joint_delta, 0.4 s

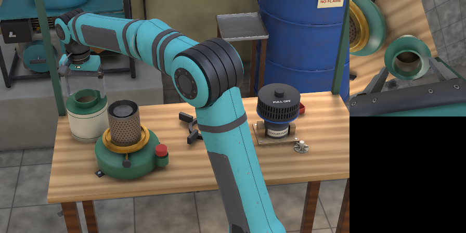R joints -14 18 88 0 74 48, 808 181 859, 0 0 -100, 56 83 0, 98. Camera -520 509 1799, 71 -34 -62, -45 -89 -4

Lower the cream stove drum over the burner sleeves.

R499503515499481503500
